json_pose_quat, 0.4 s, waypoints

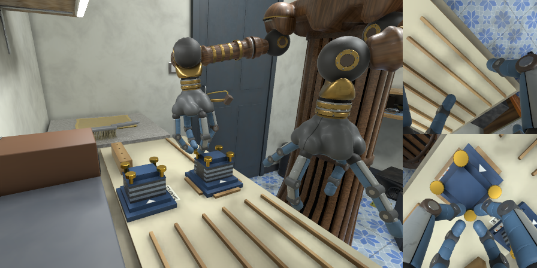R 663 81 133, -9 9 -99, 100 2 -9, 28, tips 0 -24 178, 23 0 178, -1 24 178, -24 -1 178. L 531 409 115, 0 0 -100, -100 -6 0, 88, tips 0 54 179, 146 0 158, 0 -54 179, -146 0 157. Camera 951 688 391, -42 -85 -31, -90 44 2
{"right": {"position": [0.663, 0.081, 0.133], "rotation": [0.062, -0.700, -0.711, 0.000], "gripper": 0.028, "thumb": [0.000, -0.024, 0.178], "index": [0.023, 0.000, 0.178], "middle": [-0.001, 0.024, 0.178], "ring": [-0.024, -0.001, 0.178]}, "left": {"position": [0.531, 0.409, 0.115], "rotation": [0.001, 0.727, -0.686, 0.002], "gripper": 0.088, "thumb": [0.000, 0.054, 0.179], "index": [0.146, 0.000, 0.158], "middle": [0.000, -0.054, 0.179], "ring": [-0.146, 0.000, 0.157]}}

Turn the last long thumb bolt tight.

{"right": {"position": [0.663, 0.083, 0.130], "rotation": [0.062, -0.699, -0.712, 0.001], "gripper": 0.032, "thumb": [0.000, -0.026, 0.179], "index": [0.025, 0.000, 0.179], "middle": [-0.001, 0.025, 0.179], "ring": [-0.025, 0.000, 0.179]}, "left": {"thumb": [0.000, 0.055, 0.179], "index": [0.146, 0.000, 0.157], "ring": [-0.146, 0.000, 0.158]}}
